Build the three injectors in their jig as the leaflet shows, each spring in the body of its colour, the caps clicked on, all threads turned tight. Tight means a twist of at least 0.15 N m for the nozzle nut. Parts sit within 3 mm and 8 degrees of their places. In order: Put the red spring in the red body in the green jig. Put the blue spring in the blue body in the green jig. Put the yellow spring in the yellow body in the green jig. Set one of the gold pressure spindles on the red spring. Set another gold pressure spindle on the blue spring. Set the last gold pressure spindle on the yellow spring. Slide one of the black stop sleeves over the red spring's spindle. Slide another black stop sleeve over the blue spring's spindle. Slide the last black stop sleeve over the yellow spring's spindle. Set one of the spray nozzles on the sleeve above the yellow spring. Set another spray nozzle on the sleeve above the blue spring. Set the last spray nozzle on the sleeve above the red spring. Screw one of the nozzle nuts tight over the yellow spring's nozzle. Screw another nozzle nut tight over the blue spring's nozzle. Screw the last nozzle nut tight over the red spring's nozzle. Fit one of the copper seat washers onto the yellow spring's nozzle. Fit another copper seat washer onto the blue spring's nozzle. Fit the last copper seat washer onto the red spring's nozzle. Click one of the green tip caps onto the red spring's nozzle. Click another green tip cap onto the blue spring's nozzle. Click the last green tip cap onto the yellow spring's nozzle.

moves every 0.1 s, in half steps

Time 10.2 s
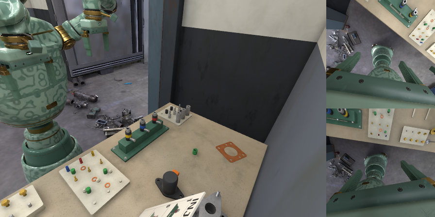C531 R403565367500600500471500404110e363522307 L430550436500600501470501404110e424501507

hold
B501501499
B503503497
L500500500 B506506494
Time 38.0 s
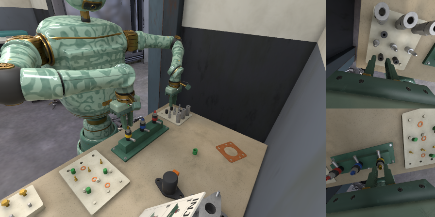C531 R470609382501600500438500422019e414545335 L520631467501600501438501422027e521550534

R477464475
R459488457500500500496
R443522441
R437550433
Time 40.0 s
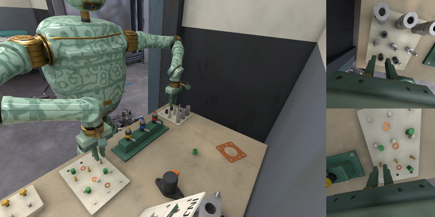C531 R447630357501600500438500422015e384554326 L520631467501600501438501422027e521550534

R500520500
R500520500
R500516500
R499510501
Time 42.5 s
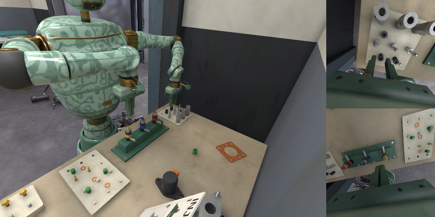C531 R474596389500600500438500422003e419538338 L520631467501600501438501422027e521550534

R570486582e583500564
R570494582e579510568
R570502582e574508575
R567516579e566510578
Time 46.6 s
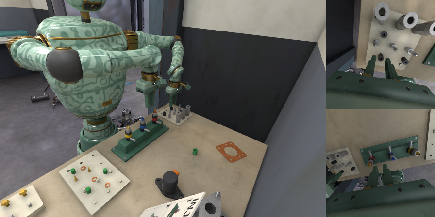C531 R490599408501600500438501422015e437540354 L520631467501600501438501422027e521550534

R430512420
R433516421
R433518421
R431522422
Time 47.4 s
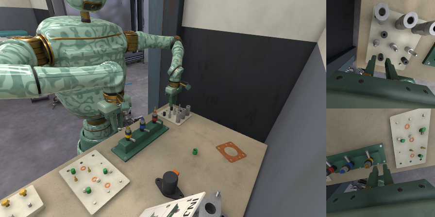C531 R460607372501600500438501422015e402543329 L520631467501600501438501422027e521550534

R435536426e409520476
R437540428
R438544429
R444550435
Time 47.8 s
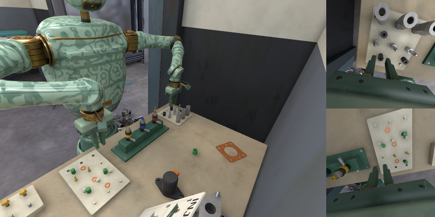C531 R447616357501600500438501422015e382547325 L520631467501600501438501422027e521550534

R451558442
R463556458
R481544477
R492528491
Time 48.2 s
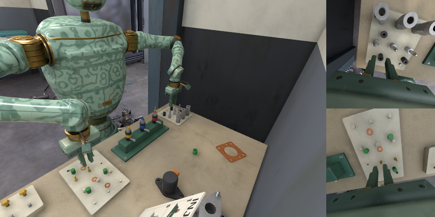C531 R440627347501600500438500422015e373551325 L520631467501600501438501422027e521550534

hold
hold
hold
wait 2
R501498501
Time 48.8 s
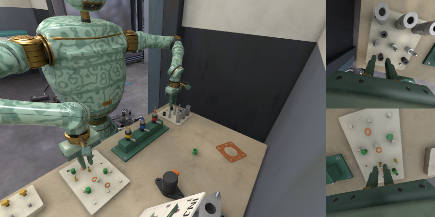C531 R439629347500600500438500422015e373552325 L520631467501600501438501422027e521550534

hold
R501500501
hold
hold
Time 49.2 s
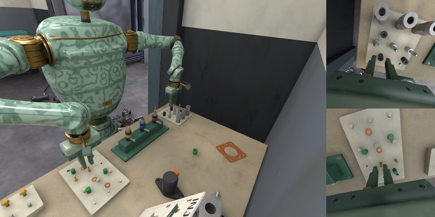C531 R440629347500600500438500422015e373552325 L520631467501600501438501422027e521550534

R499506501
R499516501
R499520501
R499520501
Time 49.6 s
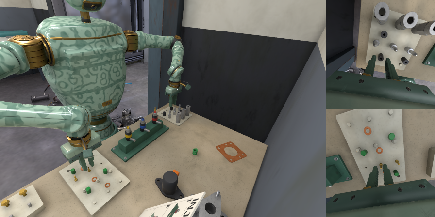C531 R440632347500600500438500422015e374553325 L520631467501600501438501422027e521550534

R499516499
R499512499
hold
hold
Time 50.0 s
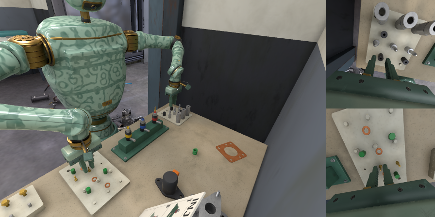C531 R440634347500600500438500422015e374555326 L520631467501600501438501422027e521550534

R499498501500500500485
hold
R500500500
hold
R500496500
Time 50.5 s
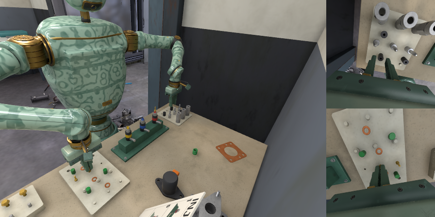C531 R440634347500600500438500422003e374555326 L520631467501600501438501422027e521550534

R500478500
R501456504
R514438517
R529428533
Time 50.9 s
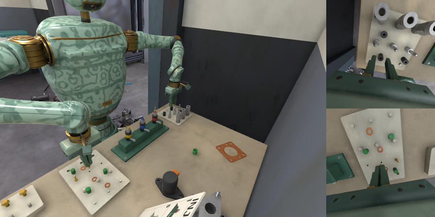C531 R440626349501600500438500422003e374551325 L520631467501600501438501422027e521550534

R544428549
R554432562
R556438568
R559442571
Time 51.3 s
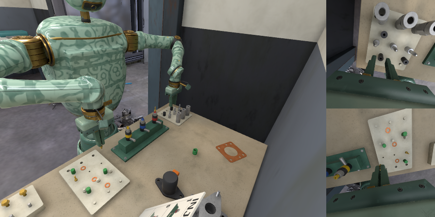C531 R451612361500600499438500422003e388546326 L520631467501600501438501422027e521550534

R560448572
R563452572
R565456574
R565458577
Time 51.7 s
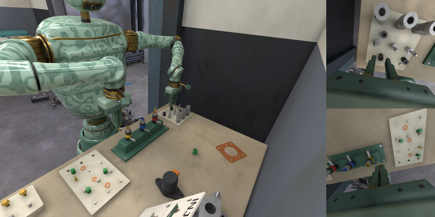C531 R462603374500600500438500422003e407541331 L520631467501600501438501422027e521550534

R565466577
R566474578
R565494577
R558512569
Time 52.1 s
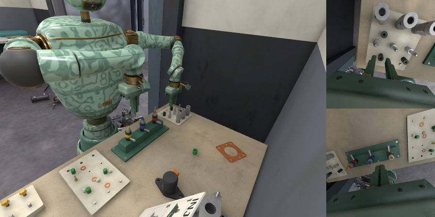C531 R478596393500600500438500422003e425538343 L520631467501600501438501422027e521550534

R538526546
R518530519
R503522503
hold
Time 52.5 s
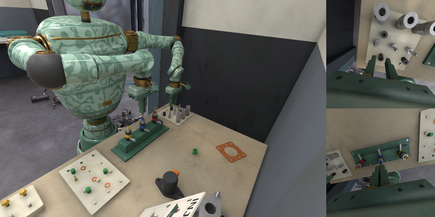C531 R483602399500600500438500422003e432541348 L520631467501600501438501422027e521550534

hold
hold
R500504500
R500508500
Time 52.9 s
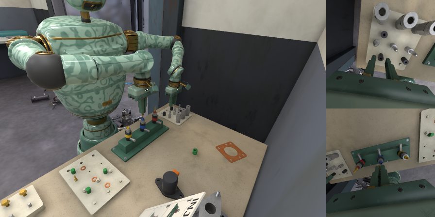C531 R483602399500600500438500422003e431542348 L520631467501600501438501422027e521550534

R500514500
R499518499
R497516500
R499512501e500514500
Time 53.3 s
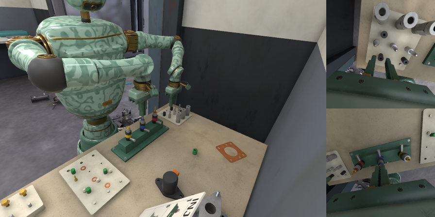C531 R483605399500600500438500422003e432543348 L520631467501600501438501422027e521550534

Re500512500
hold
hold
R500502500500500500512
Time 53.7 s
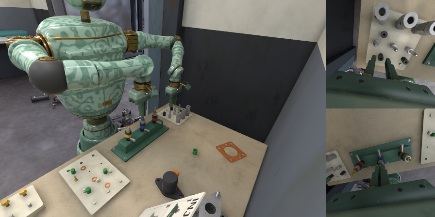C531 R483606399500600500438500422003e432545348 L520631467501600501438501422027e521550534

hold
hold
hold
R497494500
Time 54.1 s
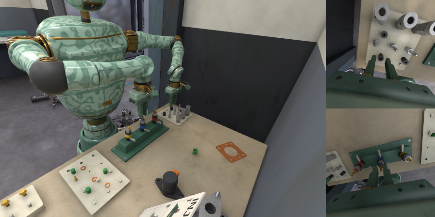C531 R483606399500600500438500422015e432545348 L520631467501600501438501422027e521550534

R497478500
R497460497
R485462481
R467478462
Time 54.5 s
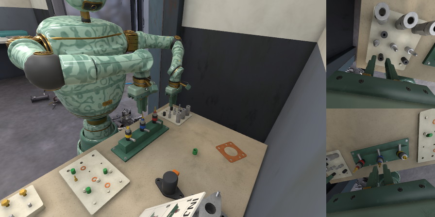C531 R482600398500600500438500422015e430541346 L520631467501600501438501422027e521550534

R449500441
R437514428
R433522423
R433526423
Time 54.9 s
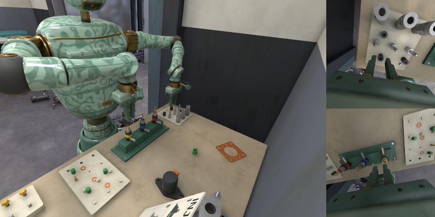C531 R470602383501600500438501422015e415541335 L520631467501600501438501422027e521550534

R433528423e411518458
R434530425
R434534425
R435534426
